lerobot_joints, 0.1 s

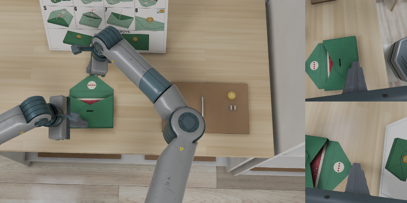R joints 74 42 -71 69 -90 79 -46, 754 -309 22, 12 32 -94, 94 -34 1, 0. L joints 84 -2 -92 79 -89 68 -30, 572 -226 36, -5 -35 -94, -95 32 -7, 0. Torso joints 605. Base. Camera 219 -338 1335, 26 -10 -96, -35 -94 0
{"right_j1.pos": 74.0, "right_j2.pos": 41.7, "right_j3.pos": -71.0, "right_j4.pos": 68.9, "right_j5.pos": -90.2, "right_j6.pos": 78.8, "right_j7.pos": -46.2, "right_grip.pos": 0, "left_j1.pos": 84.4, "left_j2.pos": -2.0, "left_j3.pos": -91.6, "left_j4.pos": 78.5, "left_j5.pos": -88.9, "left_j6.pos": 67.9, "left_j7.pos": -29.8, "left_grip.pos": 0, "t1.pos": 605.4, "forward.pos": 0.0, "left.pos": 0.0, "turn_left.pos": 0.0}

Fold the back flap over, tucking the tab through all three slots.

{"right_j1.pos": 73.5, "right_j2.pos": 42.4, "right_j3.pos": -71.1, "right_j4.pos": 70.8, "right_j5.pos": -90.1, "right_j6.pos": 78.8, "right_j7.pos": -45.2, "right_grip.pos": 0, "left_j1.pos": 83.9, "left_j2.pos": -2.2, "left_j3.pos": -91.9, "left_j4.pos": 78.1, "left_j5.pos": -89.1, "left_j6.pos": 67.7, "left_j7.pos": -30.0, "left_grip.pos": 0, "t1.pos": 604.7, "forward.pos": 0.0, "left.pos": -0.1, "turn_left.pos": 0.0}
